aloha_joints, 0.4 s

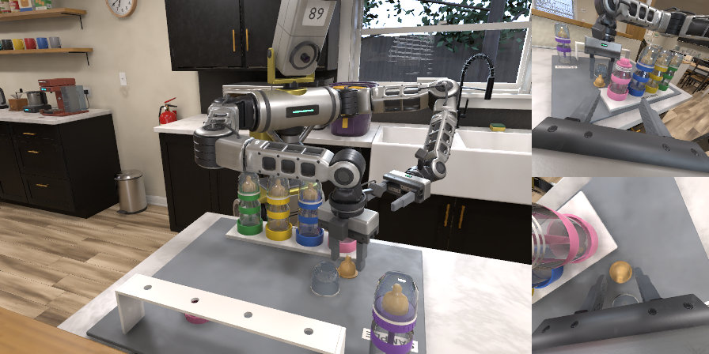R joints 85 30 -90 72 -86 84 -70, 532 -149 44, -5 12 -99, 93 37 0, 49. L joints 102 44 -136 106 -133 -35 32, 435 33 104, 14 -97 -18, -99 -14 0, 68. Torso joints 455. Base. Camera 1025 -578 450, -85 42 -33, 45 90 -2
[1.780, 0.762, -2.377, 1.845, -2.326, -0.611, 0.559, 0.62, 1.490, 0.525, -1.567, 1.265, -1.499, 1.469, -1.216, 0.44, 0.455, 0.000, 0.000, 0.000]

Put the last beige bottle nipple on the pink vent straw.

[1.782, 0.762, -2.377, 1.846, -2.326, -0.611, 0.561, 0.62, 1.481, 0.522, -1.606, 1.256, -1.493, 1.423, -1.224, 0.44, 0.455, 0.000, 0.000, 0.000]
